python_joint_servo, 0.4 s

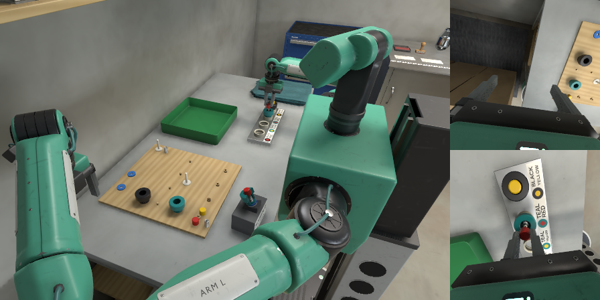R joints 102 107 -99 107 -92 94 -86, 348 -655 110, -1 0 -100, -100 6 1, 21. L joints 104 57 -84 99 -80 105 -136, 570 339 278, 1 0 -100, 0 -100 0, 110. Torso joints 542. Camera 118 619 767, 27 -75 -60, -94 -35 2
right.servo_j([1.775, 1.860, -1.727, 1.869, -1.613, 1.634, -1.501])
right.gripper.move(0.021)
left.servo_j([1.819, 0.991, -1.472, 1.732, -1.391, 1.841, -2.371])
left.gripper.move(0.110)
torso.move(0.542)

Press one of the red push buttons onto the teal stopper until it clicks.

right.servo_j([1.769, 1.862, -1.722, 1.854, -1.618, 1.633, -1.518])
right.gripper.move(0.010)
left.servo_j([1.820, 0.991, -1.472, 1.731, -1.390, 1.842, -2.370])
